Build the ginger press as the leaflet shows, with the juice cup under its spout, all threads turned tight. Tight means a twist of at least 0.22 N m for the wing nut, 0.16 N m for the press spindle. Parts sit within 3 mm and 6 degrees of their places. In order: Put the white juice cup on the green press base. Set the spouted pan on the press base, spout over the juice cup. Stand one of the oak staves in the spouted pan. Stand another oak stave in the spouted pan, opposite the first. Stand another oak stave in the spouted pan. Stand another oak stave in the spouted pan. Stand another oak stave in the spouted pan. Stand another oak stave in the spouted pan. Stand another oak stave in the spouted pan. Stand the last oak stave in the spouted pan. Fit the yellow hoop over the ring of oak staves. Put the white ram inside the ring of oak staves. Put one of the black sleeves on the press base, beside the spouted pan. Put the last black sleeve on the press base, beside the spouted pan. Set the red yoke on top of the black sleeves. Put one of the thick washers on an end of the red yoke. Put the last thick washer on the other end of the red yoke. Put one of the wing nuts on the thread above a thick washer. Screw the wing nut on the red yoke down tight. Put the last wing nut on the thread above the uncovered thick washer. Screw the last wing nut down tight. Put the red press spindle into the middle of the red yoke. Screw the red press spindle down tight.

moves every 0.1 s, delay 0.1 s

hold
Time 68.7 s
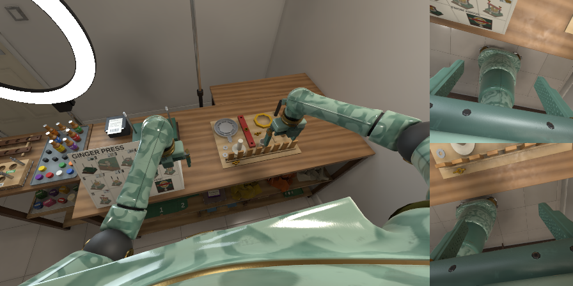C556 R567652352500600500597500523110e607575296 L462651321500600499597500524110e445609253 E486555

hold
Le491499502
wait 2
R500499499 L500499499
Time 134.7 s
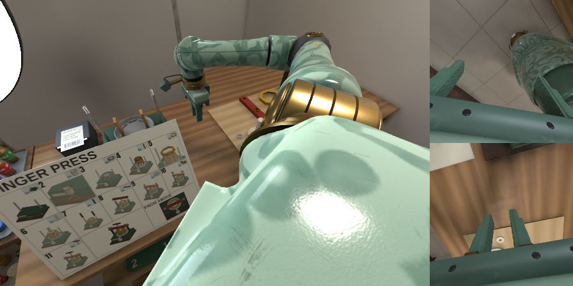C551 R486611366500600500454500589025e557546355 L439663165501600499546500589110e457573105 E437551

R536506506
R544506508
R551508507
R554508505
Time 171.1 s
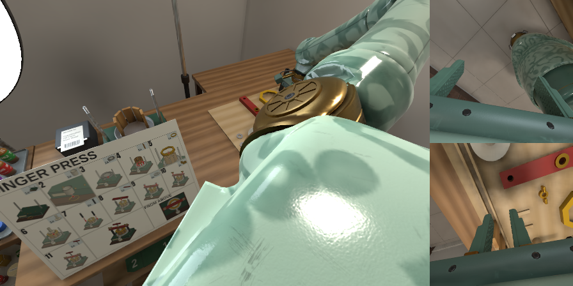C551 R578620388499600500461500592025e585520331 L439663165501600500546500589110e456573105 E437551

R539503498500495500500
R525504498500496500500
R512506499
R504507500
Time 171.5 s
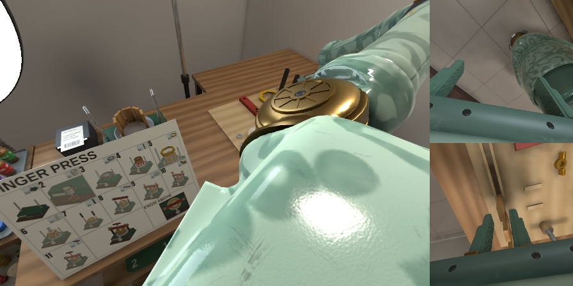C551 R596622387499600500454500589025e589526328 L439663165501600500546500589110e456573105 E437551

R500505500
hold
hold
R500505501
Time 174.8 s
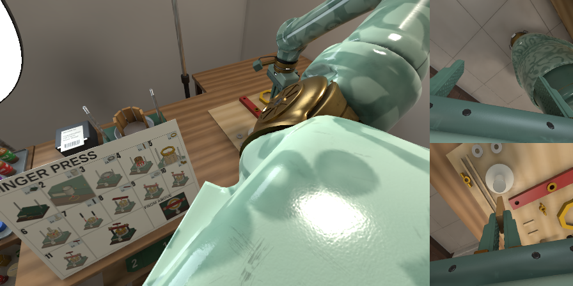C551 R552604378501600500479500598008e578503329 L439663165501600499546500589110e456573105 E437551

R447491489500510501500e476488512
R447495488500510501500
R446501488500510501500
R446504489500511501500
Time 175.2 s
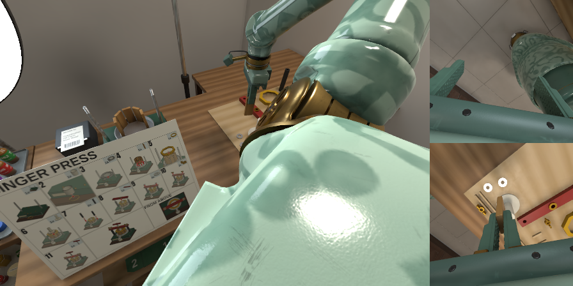C551 R529600373501600500493500600008e567497334 L439663165501600499546500589110e456573105 E437551

R447507489500511501500
R447510488500510502500
R447512489500510502500e464510521
R448512489500510501500
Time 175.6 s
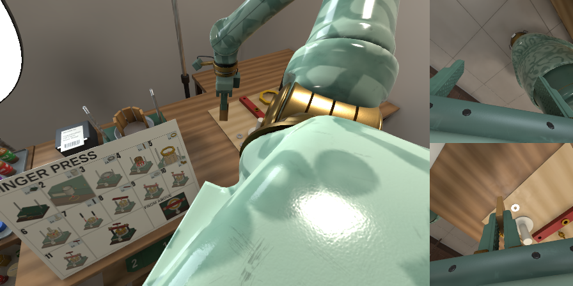C551 R506603368501600500509500600008e554500344 L439663165501600499546500589110e456573105 E437551

R448511490500510501500
R451510491500510501500
R462508492500508501500
R475506494500506502500
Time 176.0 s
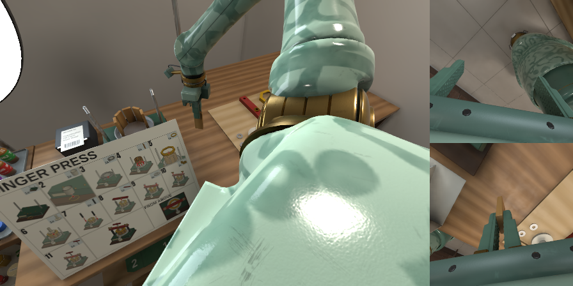C551 R484608363501600500524500597008e534503351 L439663165501600499546500589110e456573105 E437551

R487504498500504502500
R496502501500502501500
R499501501
hold
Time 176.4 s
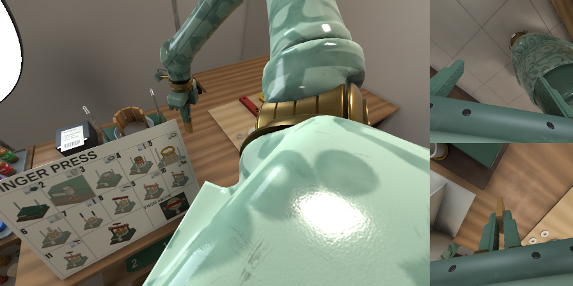C551 R477610362500600500530500595008e527504352 L439663165501600499546500589110e456573105 E437551

hold
hold
hold
B497495500
B492487500
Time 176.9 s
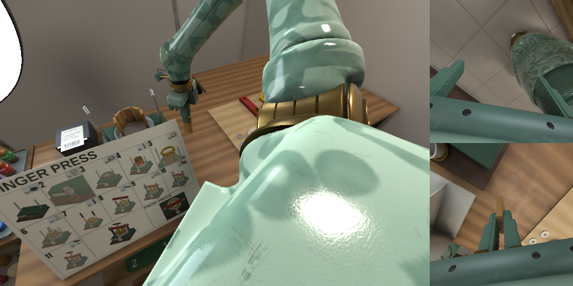C551 R476611362500600500530500595008e527504352 L439663165501600499546500589110e456573105 E437551

B486479500
B482473501
B481469501
B481469501
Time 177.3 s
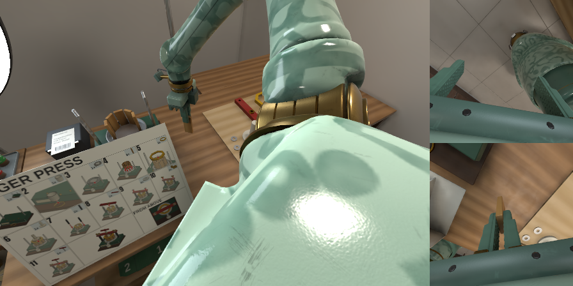C551 R476611362500600500530500595008e527504352 L439663165501600500546500589110e456573105 E437551

B483473500
B486479500
B491487500
hold
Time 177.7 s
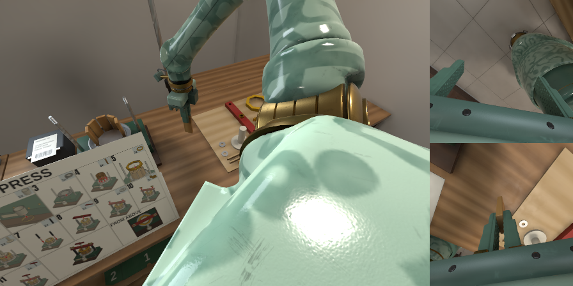C551 R476611362499600500530500595008e527504351 L438663165501600499546500589110e456573105 E437551

hold
B500500500
R501499501
R505498504500502500500
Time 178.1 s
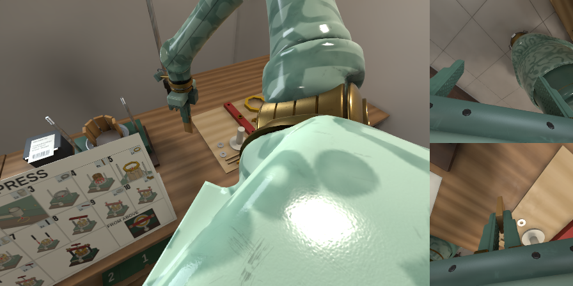C551 R477610362500600500530500595008e528504352 L439663166501600500546500589110e457573106 E437551

R507496507500504500500e511502501
R509493510500506500500e517504502
R513492514500508500500e522504501
R517491517500509500500e525507501
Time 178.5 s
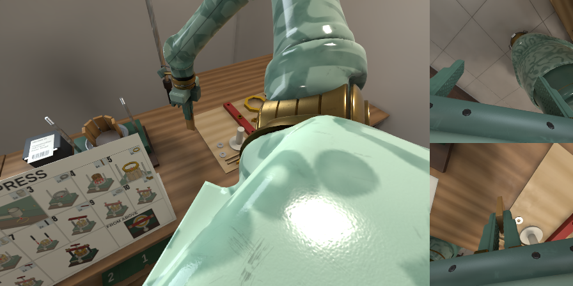C551 R479609365500600500536500593008e532505352 L439663165501600500546500589110e457573105 E437551

R520492517500511500500e529510501
R522494516500512500500e531514501
R522499513500513499500e532522502
R519503509500512499500e532528502
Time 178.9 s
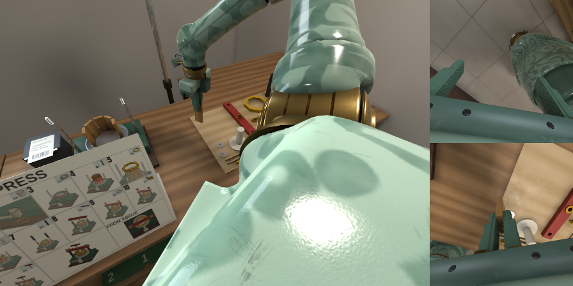C551 R487606372499600500550501587008e545510352 L439663165501600500546500589110e456573105 E437551

R513507504500510499500e529537503
R506510499500508500500e524542503
R500511496501505500500e516545503
R494510493501503499500e508542503
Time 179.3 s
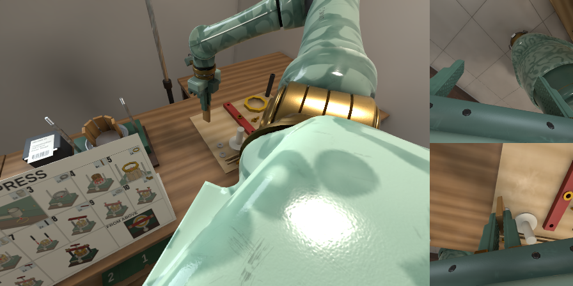C551 R493608374499600499563501578008e557525353 L439663165501600500546500589110e456573105 E437551

R489510491e500538504
R484510490500499500500
R477508488500497500500e487532505
R472505486500496500500e480531505
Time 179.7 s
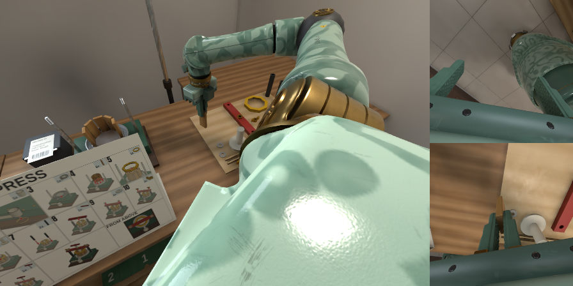C551 R488613371500600500565500576008e558542355 L439663165501600500546500589110e456573105 E437551

R465501485500493501500e472527506
R462498485500492500500e467522506
R459492485500491500500e463516506
R459487486500489501500e462509505
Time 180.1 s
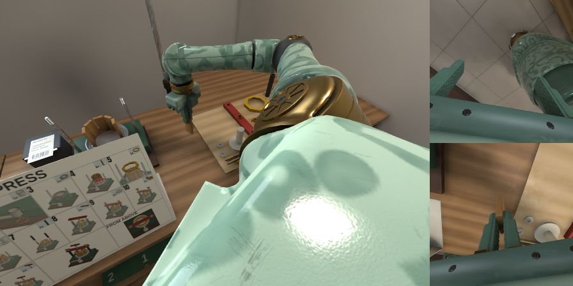C551 R474614364500600500557500582008e546554357 L439663165501600499546500589110e456573105 E437551

R461484487500489501500e462505503
R463481488500490500500e462501502
R466479489500491500500e464497501
R470479491500492501500e469495500
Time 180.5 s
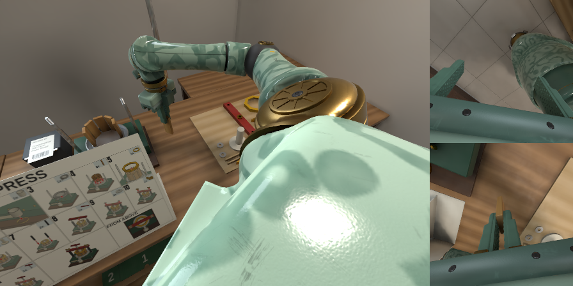C551 R457607359500600500543500590008e529557359 L439663165501600499546500589110e456573105 E437551

R476480493500493501500e475493499
R482483495500494500500e480492499
R487487496500496500500
R491492497500498500500
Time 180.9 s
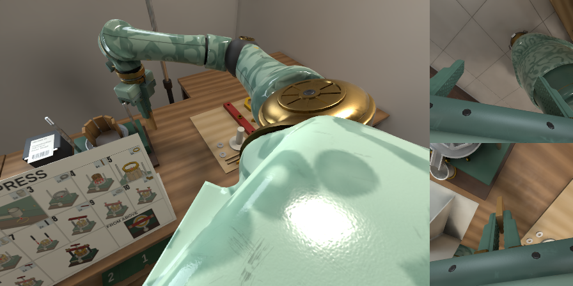C551 R445599356500600500533500594008e517554359 L439663165501600499546500589110e456573105 E437551

R496496499500499500500
hold
hold
hold
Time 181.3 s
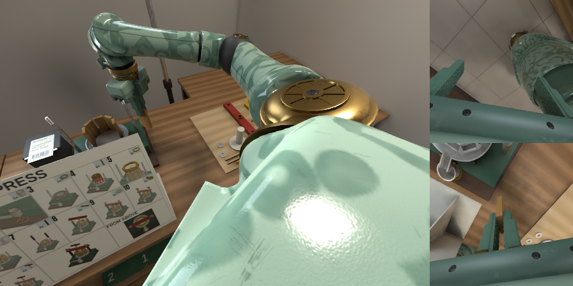C551 R443596355500600500531500595008e515553359 L439663165501600499546500589110e456573105 E437551

hold
R498500499
R493500498
R478503496
R464506492
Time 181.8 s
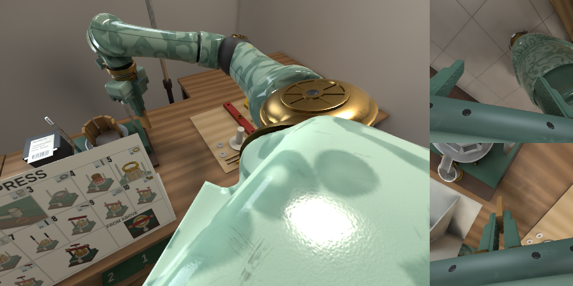C551 R442597355500600500531500595008e513553358 L439663165501600499546500589110e456573105 E437551

R454509490
R449511489
R448512488
R448513489
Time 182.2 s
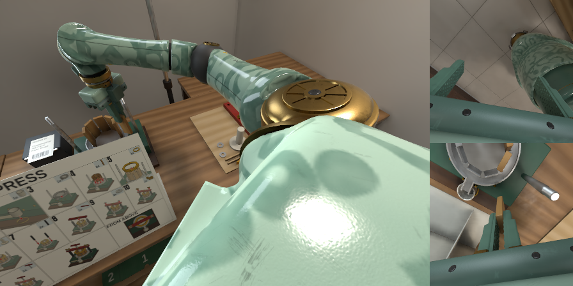C551 R423601351501600499531501595008e495555352 L439663165501600499546500589110e456573105 E437551

R449513489
R453513490
R467510493
R482508496
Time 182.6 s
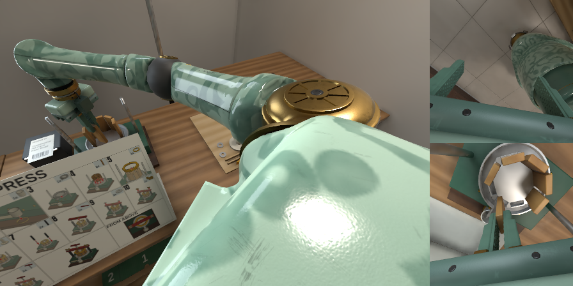C551 R401607346501600499531501595008e473556336 L439663165501600499546500589110e456573105 E437551

R492507499
R498506500
R500504500
hold
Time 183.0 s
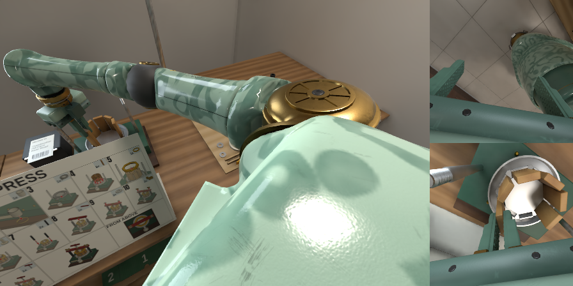C551 R396610345500600500531500595008e467555330 L439663165501600499546500589110e456573105 E437551

hold
hold
R500500500
R501502500
R501504500
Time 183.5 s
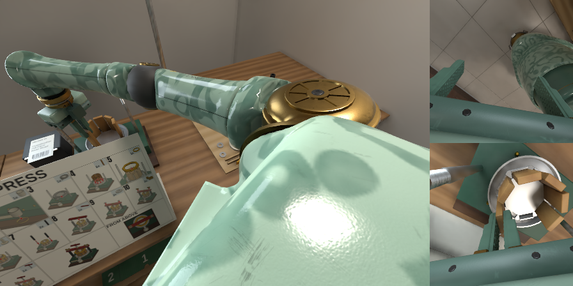C551 R396611345500600500531500595008e467556330 L439663165501600499546500589110e456573105 E437551

R501505501
R500505500
R500505500
R501505500
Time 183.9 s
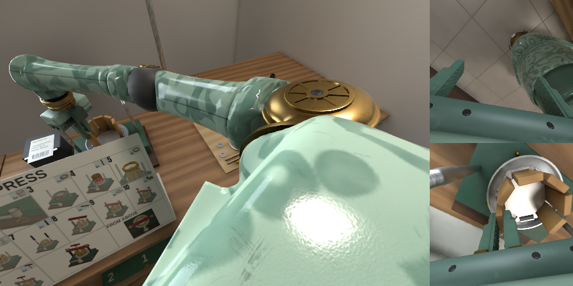C551 R396613345500600500531501595008e467557329 L439663165501600499546500589110e456573105 E437551

R501505500
R500505500
R500504499
R500503499
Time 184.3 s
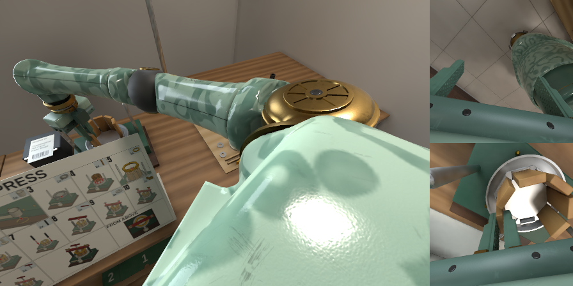C551 R396616345500600500531500595008e467558329 L439663165501600499546500589110e456573105 E437551

hold
hold
R500500500500500500510
hold
